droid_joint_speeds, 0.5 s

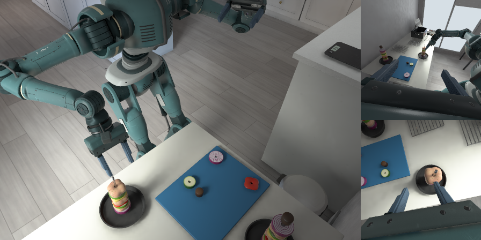R joints 115 101 -117 122 -110 67 32, 393 -458 179, 45 -7 -89, -13 -99 1, 64. L joints 55 39 -16 116 -71 80 -24, 402 98 436, 11 -93 -36, -99 -7 -12, 110. Torso joints 416. Base. Camera 829 -681 853, -45 52 -72, 75 66 0

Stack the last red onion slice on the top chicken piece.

[-0.26, -0.66, -0.09, 0.02, -0.14, -0.34, 0.34, 0.38, 0.00, 0.00, 0.00, 0.01, 0.00, 0.00, 0.00, 0.00, 0.000, 0.000, 0.000, 0.000]
